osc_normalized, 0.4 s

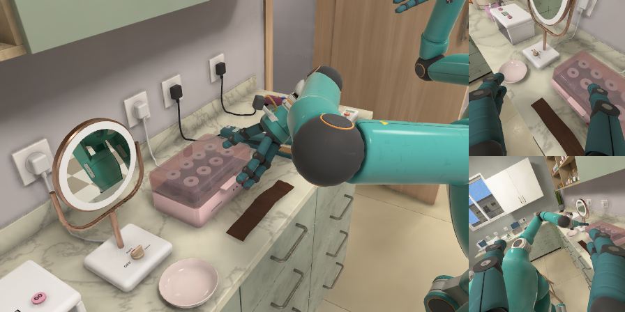R 295 -110 450, 6 99 -9, 93 -9 -36, 126, tips 0 -75 146, 12 74 147, -12 74 147. L 504 370 189, 50 61 -61, 78 -63 1, 126, tips 0 76 146, 12 -74 146, -12 -74 147. Camera 75 906 623, 54 -66 -52, -79 -60 -5

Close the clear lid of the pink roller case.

[0.000, 0.000, 0.000, 0.000, 0.000, 0.000, -1.00, 0.000, 0.000, 0.000, 0.000, 0.000, 0.000, 0.000, 0.000, 0.000, -0.093, 0.044, 0.081, 0.000, 0.000, 0.000, -1.00, 0.000, 0.000, 0.000, 0.000, 0.000, 0.000, 0.000, 0.000, 0.000]
